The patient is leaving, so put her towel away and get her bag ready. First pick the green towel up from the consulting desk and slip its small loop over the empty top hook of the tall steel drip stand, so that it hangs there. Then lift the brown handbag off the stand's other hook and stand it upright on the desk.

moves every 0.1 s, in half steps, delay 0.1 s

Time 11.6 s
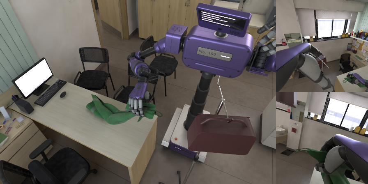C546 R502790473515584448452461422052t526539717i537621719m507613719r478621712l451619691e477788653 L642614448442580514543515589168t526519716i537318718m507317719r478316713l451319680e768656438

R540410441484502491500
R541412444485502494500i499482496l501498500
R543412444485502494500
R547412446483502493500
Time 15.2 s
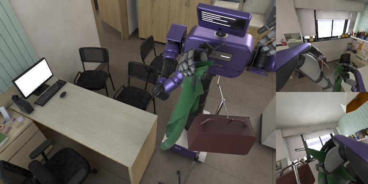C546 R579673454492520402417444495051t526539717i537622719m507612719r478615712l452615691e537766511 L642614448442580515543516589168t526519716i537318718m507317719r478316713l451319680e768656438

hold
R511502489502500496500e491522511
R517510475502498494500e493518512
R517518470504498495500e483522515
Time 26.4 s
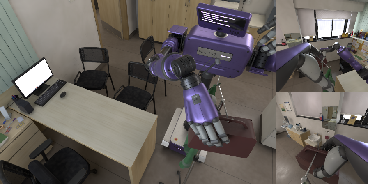C546 R590684371558581493489500401118t527512717i537655719m507656720r478656713l452657691e524695508 L642614448442580514543515589168t526519716i537318718m507317719r478316713l451319680e768656439

Rt500505500i500495500m500495500r500495500
Rt500505500i500495500m500495500r500495500
Rt499504500i500495500m500495500r500495500
Rt499504500i500495500m500495500r500495500
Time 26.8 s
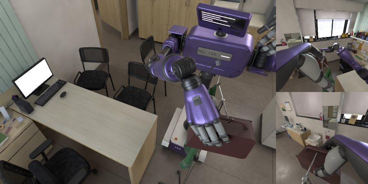C546 R591686371558581494489500401106t527517718i537649719m507650720r478650713l451657691e524697507 L642614449442580515543515589168t526519716i537318718m507317719r478316713l451319680e768656438

Rt500504500i500495500m500495500r500495500
Rt500504500i500499500m500495499r500495500
Rt500499500m500494499r500495500
Ri500501500m500495500r500495500
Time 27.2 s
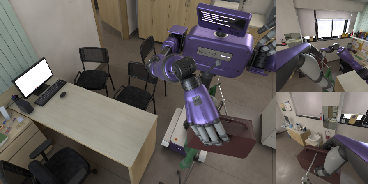C546 R591686371558581494489500401098t526520718i537646719m507643719r478643713l451657691e524697507 L642614448442580515543515589168t526519716i537318718m507317719r478316713l451319680e768656438

Rt500506500i500497500m500499500r500498500
Rt501519499i500491500m500498500
Rt502530497i500485499m500495499l500499500
Rt502531496i500484498m500492498r500496499
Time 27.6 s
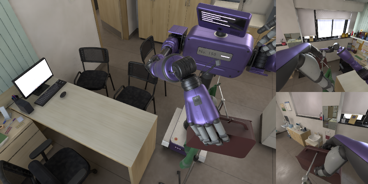C546 R591686371558581494489500401095t526522718i537645720m507643719r478640713l452657691e524697507 L642614448442580515543515589168t526519716i537318718m507317719r478316713l451319680e768656438

Rt502531496i499482498m500490498l500499500
Rl500499500
Rr500496500l500498500
Ri500483499
hold
Rl500499500
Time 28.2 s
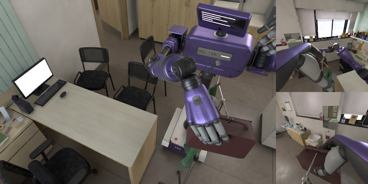C546 R591686371558581494489500401094t526522718i537644719m507642719r478639712l452653691e524697507 L642614449442580515543516589168t526519716i537318718m507317719r478316713l451319680e768656438

hold
R500496504
R500496506l500499500
hold
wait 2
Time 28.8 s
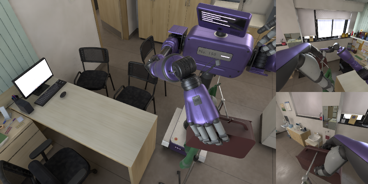C546 R591686371558581494489500401094t526523718i537644719m507642719r478639713l452651691e523697507 L642614448442580515543515589168t526519716i537318718m507317719r478316713l451319680e768656438

R501492503491500501500
R501488498480500500500
R500484496471500503500
R499478493466500503500
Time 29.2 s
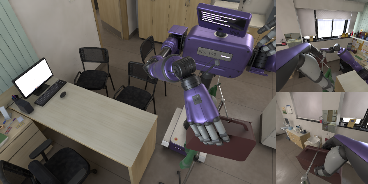C546 R591685369557581486489491401094t526522718i537644719m507642719r478639713l452651691e521700508 L642614448442580515543515589168t526519716i537318718m507317719r478316713l451319680e768656439

R500476494462498501500e475550507
R500472496463498500500
R500476496463498500500
R498476495463498500500
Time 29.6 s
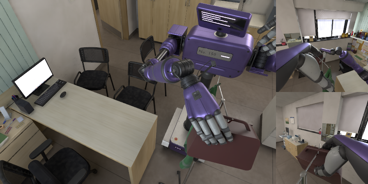C546 R590681365554576464490463408094t526522718i537644719m507642719r478639713l452651691e512711512 L642614448442580515543515589168t526519716i537318718m507317719r478316713l451319680e768656438

R500480494462498501500
R501480492462498501500
R503480493463498500500
R502478494463498500500
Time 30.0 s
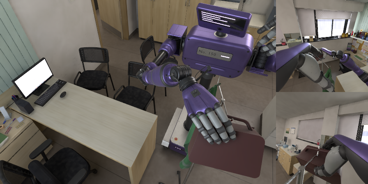C546 R589677361552565444492439421094t526522718i537644719m507642719r478639713l452651691e508723514 L642614448442580515543515589168t526519716i537318718m507317719r478316713l451319680e768656438

R502472494467498501500
R502468496471498501500
R502466494474498500500
R503468493477500499500e513514495
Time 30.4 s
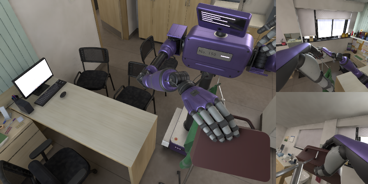C546 R589671358551552432494423436094t527522718i537644719m507641719r478638713l452651691e508733515 L642614448442580515543515589168t526519716i537318718m507317719r478316713l451319680e768656439

R503470488483500499500
R501472481
R499474471t500532496r500496500l500499500
R499480462499500497500
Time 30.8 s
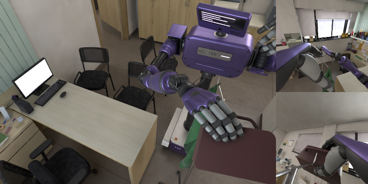C546 R589666353551547428495418443094t527522718i537644719m507641719r478638713l452651691e509732514 L642614448442580514543516589168t526519716i537318718m507317719r478316713l451319680e768656438

R496486457501502498500
R492496457503504497500
R472518473511510494500
R450542494519516491500
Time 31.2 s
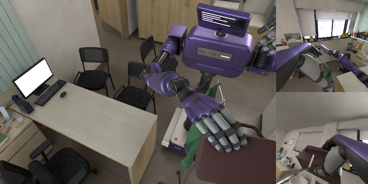C546 R587665342552550431495421438094t527522718i537644719m507641719r478638713l452650691e514722510 L642614448442580514543516589168t526519716i537318718m507317719r478316713l451319680e768656438

R434560518524518490500
R431566534523514492500e470526520
R432570543525512493500e463524526
R437570547524510495500e462522527
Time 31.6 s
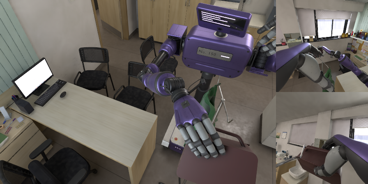C546 R573680345548559435481435427094t526522718i537644719m507641719r478638713l452650691e509726514 L642614448442580515543515589168t526519716i537318718m507317719r478316713l451319680e768656438

R438568550523506497500e464522528
R437566551521504496500e465518526
R434568554522504494500e466522529
R435566557521506496500e467524532
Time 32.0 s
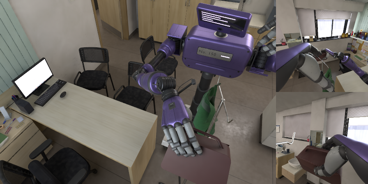C546 R558696355547566441471448419094t526522718i537644719m507641719r478638713l452650691e499733522 L642614448442580515543515589168t526519716i537318718m507317719r478316713l451319680e768656438

R435566557520504498500e466520533
R436566558519504497500e465520535
R436564560517504496500e467522536
R435564561517502496500e468524539
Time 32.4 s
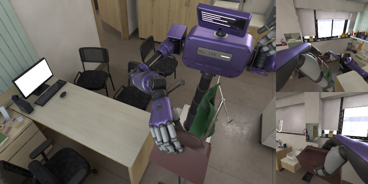C546 R544712367546571446464460416094t526522718i536644719m507641719r478638713l452650691e488740532 L642614448442580515543515589168t526519716i537318718m507317719r478316713l451319680e768656438

R435564561517502496500e469522541
R435564561515502495500e471524542
R434560563513502495500e472526545
R433560565512502497500e472524547
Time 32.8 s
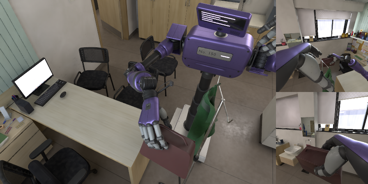C546 R530727380547573451459469414094t526522718i536644719m507641719r478638713l452650691e479747545 L642614448442580515543515589168t526519716i537318718m507317719r478316713l451319680e768656438

R433562565512502497500e473522547
R433562565512502497500e474520550
R433560565510502496500
R433558567510502496500
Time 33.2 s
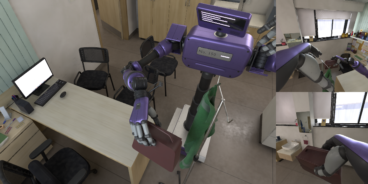C546 R516741393547575454455476414094t525522718i536644719m507642719r478638713l452650691e471754560 L642614448442580515543515589168t526519716i537318718m507317719r478316713l451319680e768656438

R433558567510502496500
R433558567508502497500
R432558569508502497500
R432560569508502497500
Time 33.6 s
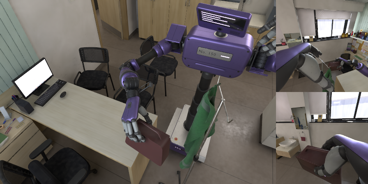C546 R502755406548576456452481414094t525522718i537644719m507642719r478639713l452650691e465760577 L642614448442580515543515589168t526519716i537318718m507317719r478316713l451319680e768656438

R432558569506502496500e486512559
R432558569506502496500e487508555
R431558571508502497500e491506553
R431556571506502496500e493506547
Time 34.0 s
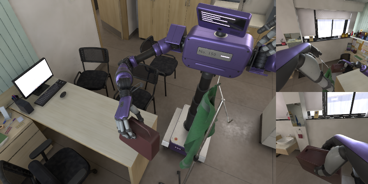C546 R487769420549576458449485415094t525522718i537644719m507642719r478639713l452650691e461762595 L642614448442580515543515589168t526519716i537318718m507317719r478316713l451319680e768656438

R432554569e495506548
R431558571505502498500e496506546
R430558568505502498500e498504540
R430556568505502498500e500504537
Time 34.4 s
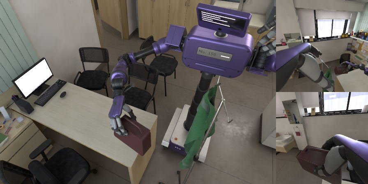C546 R473782434550576458448488415094t525522718i537644719m507642719r478639713l452650691e458763613 L642614448442580515543515589168t526519716i537318718m507317719r478316713l451319680e768656438

R430556568503502497500e501504533
R430556568503504497500
R430556568
R436552564505502498500
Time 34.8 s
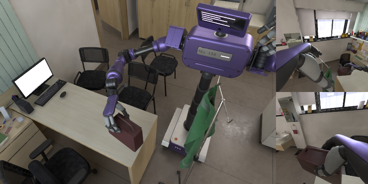C546 R458795448550576459446490416094t525522718i537644719m507642719r478639713l452650691e458761628 L642614448442580515543515589168t526519716i537318718m507317719r478316713l451319680e768656438

R461530542
hold
R504492502
R504490502
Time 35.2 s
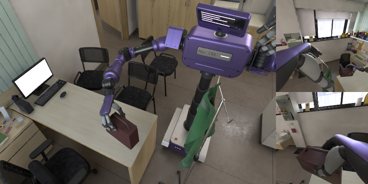C546 R451802455551575459446492416094t525522718i536644719m507642719r478639713l452650691e458760636 L642614449442580515543515589168t526519716i537318718m507317719r478316713l451319680e767656438

hold
hold
hold
hold
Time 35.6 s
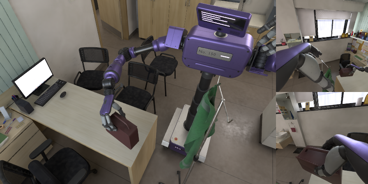C546 R451801455551576460446492416094t525522718i536644719m507642719r478639713l452650691e458760635 L642614449442580515543515589168t526519716i537318718m507317719r478316713l451319680e768656438

R500492504
hold
hold
hold
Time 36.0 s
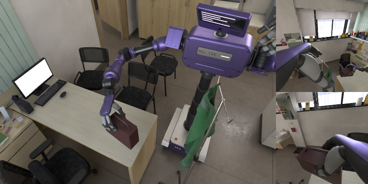C546 R451801455551576460446492416094t525522718i536644719m507642719r478639713l452650691e458760635 L642614448442580515543515589168t526519716i537318718m507317719r478316713l451319680e768656438

R486506518498502499500
R470522531
R451540549499502497500t503532496i499483499l500499500
R441548557
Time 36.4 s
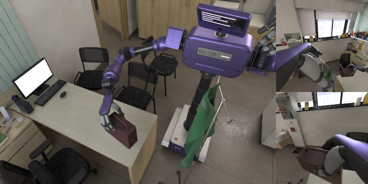C546 R447805458550576460445492417094t525522718i536644719m507642719r478639713l452650691e458760637 L642614448442580515543515589168t526519716i537318718m507317719r478316713l451319680e768656438

R437558560502502496500
R438562559503502497500
R442566556505502498500e509530480
R442568554505504498500e508532475
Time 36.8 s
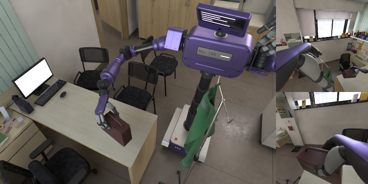C546 R435817469551576460445493417094t525522718i536644720m507642719r478639713l452649691e460761644 L642614449442580515543515589168t526519716i537318718m507317719r478316713l451319680e767656438

R445570553e510538472
R445572553504502500500
R452578547504502500500
R460580537503504499500
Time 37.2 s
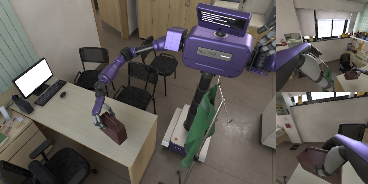C546 R422835481552576461444496417094t525522718i536644720m507642719r478639713l452649691e462766645 L642614449442580515543515589168t526519716i537318718m507317719r478316713l451319680e768656438

R479576524503502499500
R495566511503502499500
R503542503
R506524502
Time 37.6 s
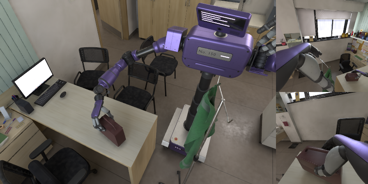C546 R417852485554575461443498418094t525522718i536644720m506642719r478639713l452649691e466775641 L642614448442580515543515589168t526519716i537318718m507317719r478316713l451319680e768656438

R501510503
R503510503
R501504503
hold
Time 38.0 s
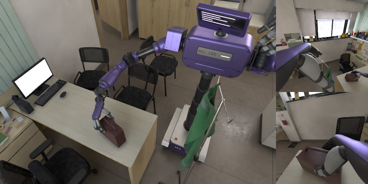C546 R417855484553576461443498418094t526522718i536644720m507642719r478639713l452649691e467778640 L642613449442580514543516589168t526519716i537318718m507317719r478316713l451319680e768656438

hold
hold
R504502506t502524497i500487499m501494499r501496499l500499500
Rt500508500i500496500m500498500r500499500
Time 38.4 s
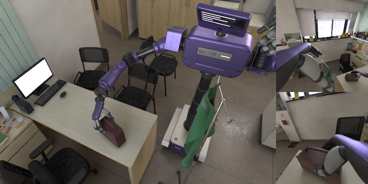C546 R417856484553576461443498418094t526522718i536644720m507642719r478639713l452649691e467778639 L642614448442580515543515589168t526519716i537318718m507317719r478316713l451319680e768656438

R503500503t499499500i500501500m500501500r500501500l500501500
R503500503t499498500i500502500m500502500r500502500l500503500
Rt499497500i500503500m500503500r500503500l500505500
Rt500496500i500503500m500504500r500504500
Rt500488500i500512500m500511500r500515500l501506499
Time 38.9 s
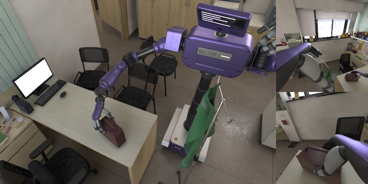C546 R418856484553576461443498418101t526519718i536648720m507645719r478642713l452653691e467778640 L642614448442580515543515589168t526519716i537318718m507317719r478316713l451319680e768656438

Rt500481500i500518500m500518500r500522500l501511496
Rt500479500i500517500m500520500r500523499l500516494
Ri501510500r500514500
hold
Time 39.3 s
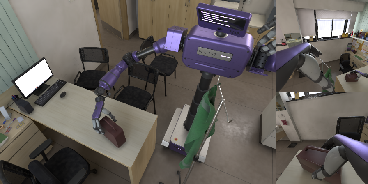C546 R418856484553576461443498418145t526496718i536668720m507667720r478668713l452669686e467778640 L642614448442580514543515589168t526519716i537318718m507317719r478316713l451319680e768656438

Rr500502500
hold
hold
R500496504
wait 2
R501496503
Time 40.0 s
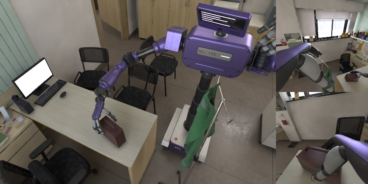C546 R418856484553576461443498418150t526494718i537670720m507669719r478671713l452672685e467778640 L642614449442580515543515589168t526519716i537318718m507317719r478316713l451319680e768656438

R500494504
R490480513e494498469
R478466521e489490474
R467452527e489486476
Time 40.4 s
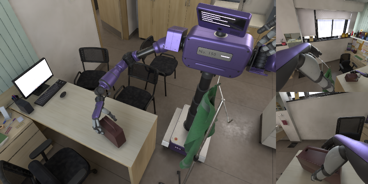C546 R417854485553576462443498418150t526494718i537670720m507669719r478671713l452672685e466777640 L642614448442580515543515589168t526519716i537318718m507317719r478316713l451319680e768656438

R465450531
R463446532
R463446532
R459440535
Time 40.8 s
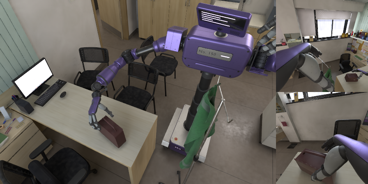C546 R409844490552576461442498418150t526494718i537670720m507669719r478671713l452672685e464771643 L642614449442580514543516589168t526519716i537318718m507317719r478316713l451319680e768656438

R456434538
R455432540
R458440537
R469456528
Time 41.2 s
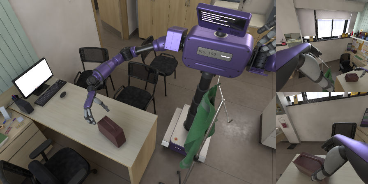C546 R400830497552576461442498418150t526494718i537670720m507669719r478671713l452672685e461764645 L642614449442580515543515589168t526519716i537318718m507317719r478316713l451319680e768656438

R481472518
R495488511
hold
hold
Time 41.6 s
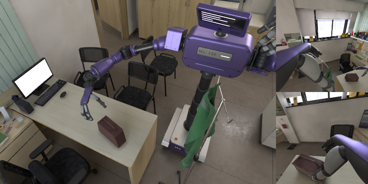C546 R395824501552576461443498418150t526494718i537670720m507670719r478671713l452672685e460761645 L642614448442580514543516589168t526519716i537318718m507317719r478316713l451319680e768656438

hold
hold
R502500505
R503502503e497512462
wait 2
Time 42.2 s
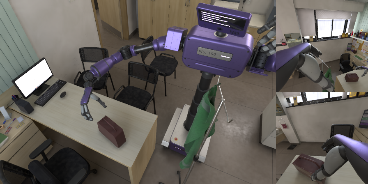C546 R395824501553576462443498418150t526494718i537670720m507670719r478671713l452672685e460761645 L642614449442580514543515589168t526519716i537318718m507317719r478316713l451319680e767656438

hold
R501498507
hold
hold
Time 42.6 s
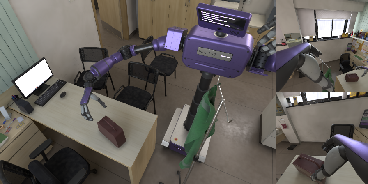C546 R395824501553576462443498418150t526494718i537670720m507670719r478671713l452672685e460760646 L642614449442580515543515589168t526519716i537318718m507317719r478316713l451319680e767656439

hold
hold
hold
hold
